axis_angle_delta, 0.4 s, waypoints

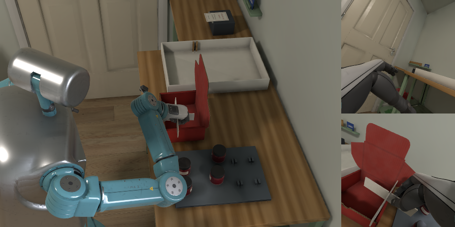R 535 41 939, 16 30 -94, 96 -28 8, 0, tips 16 40 124, 21 53 125, 5 52 125. L 229 480 748, 95 -25 -21, -31 -85 -42, 96, tips 15 12 123, 21 -106 124, 4 -106 125. Base. Camera 138 -880 2049, 25 63 -73, 93 -36 1

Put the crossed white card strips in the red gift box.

right position: 4.4 7.4 -1.8; rotation: 0.57 -0.12 0.82 0.9; gripper: 0.0; thumb: 0.0 1.2 -0.4; index: -0.1 -0.7 -0.3; middle: 0.0 -0.4 -0.3
left position: 0.0 0.0 0.0
base: 0.0 0.0 0.0
